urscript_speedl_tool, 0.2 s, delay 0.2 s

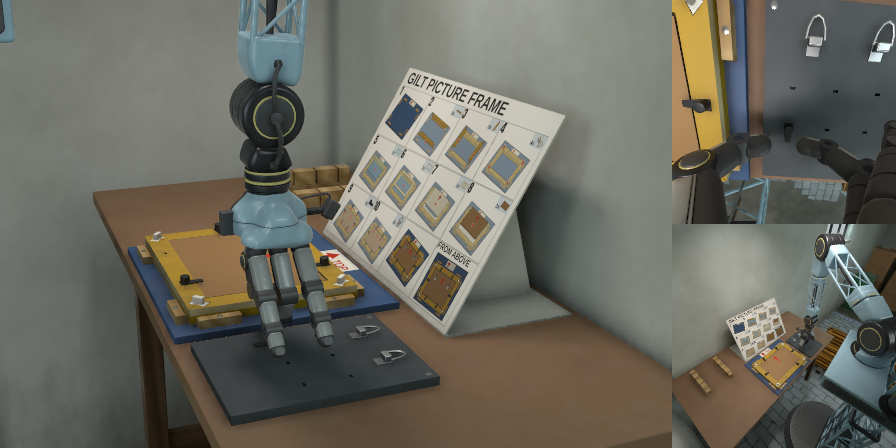R -89 496 1121, 0 100 0, 39 0 -92, 29, tips 0 -27 158, 30 125 157, 0 25 160, -30 116 164. Base. Camera 538, 0 31 95, 100 0 0

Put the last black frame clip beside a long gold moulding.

speedl(in_tool([0.000, 0.000, 0.000, 0.00, 0.00, 0.00]), a=5)
rq_move(206)
set_thumb([0.000, 0.000, 0.000])
set_index([0.000, 0.000, 0.000])
set_middle([0.000, 0.000, 0.000])
set_ring([0.000, 0.000, 0.000])
set_base([0.000, 0.000, 0.00])
